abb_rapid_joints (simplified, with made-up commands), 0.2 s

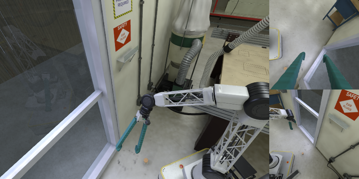R joints 43 0 116 31 55 45, 631 -291 878, 44 17 -88, 88 -27 38, 116. Torso joints 97. Camera 757 170 1868, -26 -70 -67, -94 35 0
MoveAbsJ [42.7,0.4,115.9,31.2,54.9,44.8], v10, fine, tool0;
g_MoveTo 115.8;
Set_torso [96.8];

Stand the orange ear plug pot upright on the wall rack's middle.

MoveAbsJ [40.1,0.7,121.5,25.6,43.0,41.3], v400, fine, tool0;
